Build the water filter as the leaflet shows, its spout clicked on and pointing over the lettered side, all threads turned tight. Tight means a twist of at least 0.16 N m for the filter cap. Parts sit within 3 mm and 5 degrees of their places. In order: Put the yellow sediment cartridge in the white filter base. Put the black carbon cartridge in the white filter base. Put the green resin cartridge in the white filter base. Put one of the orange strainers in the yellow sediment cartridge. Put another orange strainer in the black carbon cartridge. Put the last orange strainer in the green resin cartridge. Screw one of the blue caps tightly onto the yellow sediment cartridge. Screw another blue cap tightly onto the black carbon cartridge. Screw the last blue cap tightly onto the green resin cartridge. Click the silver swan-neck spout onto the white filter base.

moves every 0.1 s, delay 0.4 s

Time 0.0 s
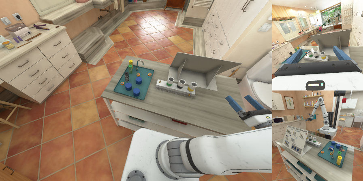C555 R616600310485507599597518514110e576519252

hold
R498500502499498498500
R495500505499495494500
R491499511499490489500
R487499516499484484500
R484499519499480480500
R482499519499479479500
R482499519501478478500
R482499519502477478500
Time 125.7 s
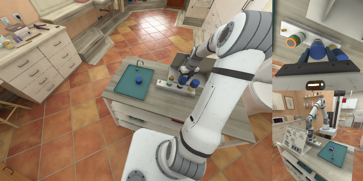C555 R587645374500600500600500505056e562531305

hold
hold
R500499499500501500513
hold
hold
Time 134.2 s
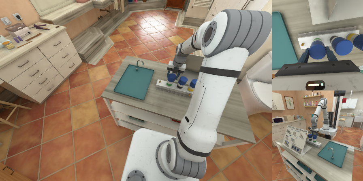C555 R567644380500600500593500463055e554531308

R499500502500561499500
R499500502500562499500
R499500502500563500500
R499500502500563500500
R499500502500562500500
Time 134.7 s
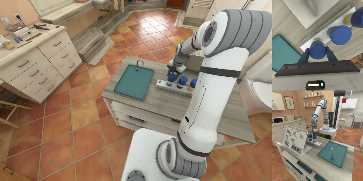C555 R567644380500600500546500411055e553531308

R500500502500562500500
R500500502500562500500
R500500502500562499500
R500500502499562499500
R500500502500562500500
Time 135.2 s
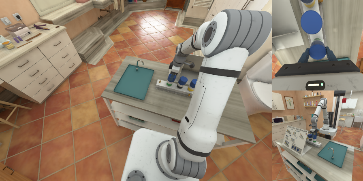C555 R567644381500600500440500420055e553531308

R500500502501563500500
R500500501500563499500
R500500501500562499500
R500500501500562499500
R500500501500562499500
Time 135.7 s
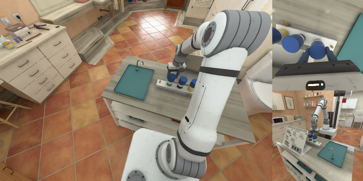C555 R567644381500600500402500519055e554531308

R500500501500562499500
R500500501500562499500
R500500501500563500500
R499500501500563500500
R499500501500562500500
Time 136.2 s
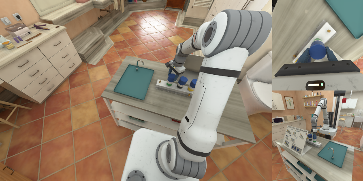C555 R567644381500600500474500597055e554531308

R499500501500562500500
R499500501500561500500
R499500501500553500500
R499500501500541500500
R499500501500523500500
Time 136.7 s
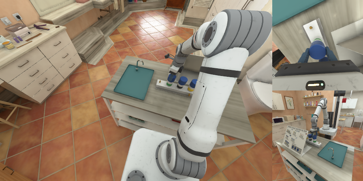C555 R567644380500600500575500566055e554531308

R500500501500509500500
hold
hold
R500500501500500500510
R500500501500500500509
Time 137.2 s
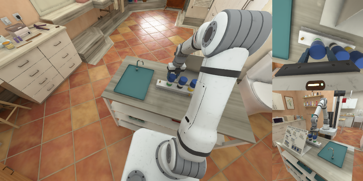C555 R567644380500600500600500501055e554531308

hold
hold
R500499500500498500500
R500499500500485500500
R500500500500470500500
R500500500500455500500
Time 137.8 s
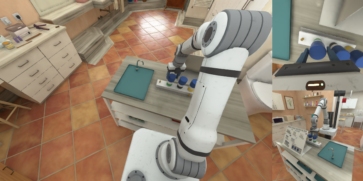C555 R567644380500600500600500500064e554531308

R500500500500445500500
R500499501500440501500
R500500501500438501500
R500500500500438500500
R500500499500438500500
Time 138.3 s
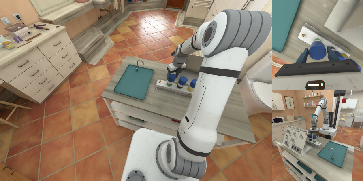C555 R567644380500600500588500548064e554531308

R500499500500439500500
R500500500500439501500
R500500500500438501500
R500500500500438500500
R500500500500439500500
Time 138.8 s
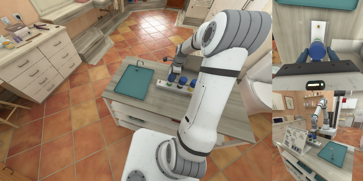C555 R567644381500600500495500600064e554531308

R499500500500439500500
R499500500500438500500
R499499500500438500500
R500499500500439501500
R500500500500439501500
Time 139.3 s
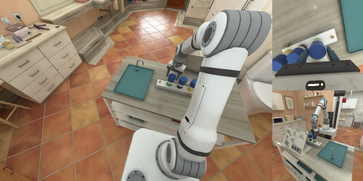C555 R567644381500600500408500540064e554531308

R500500499500438500500
R500500499500438500500
R500499500500439500500
R500500500500439500500
R500500500500438500500
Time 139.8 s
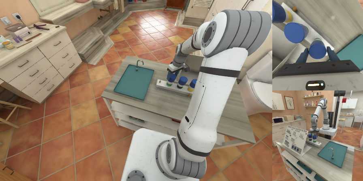C555 R567644381499600500424500435064e554531308

R500500500500438501500
R500500500500439501500
R500500500500440500500
R500500499500448500500
R500499499500460501487
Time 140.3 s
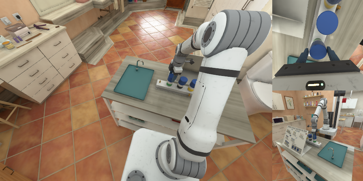C555 R567644381500600500526500403064e554531308

R501500500500477501500
hold
R500500500
hold
hold
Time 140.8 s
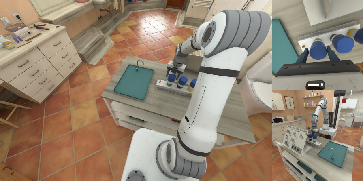C555 R567644381500600500592500460062e554531308

R499500500500503500495
R499500500500515500500
R499500500500530499500
R499500500500546499500
R499500500500557499500
R498500500500562499500
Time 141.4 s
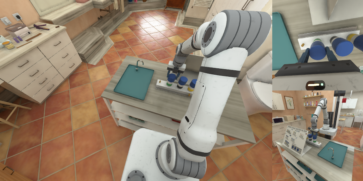C555 R567644381500600500592500460055e554531308

R498500501500562499500
R498500501499562499500
R498500501499563500500
R498500502500563500500
R498500502500563500500
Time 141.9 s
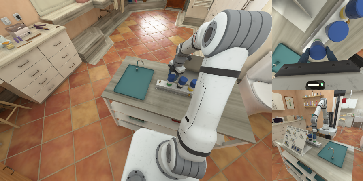C555 R567644381500600501525501403055e553531308

R498500502500562500500
R498500502500562500500
R498500503500563500500
R499500503500563500500
R499500503500563499500
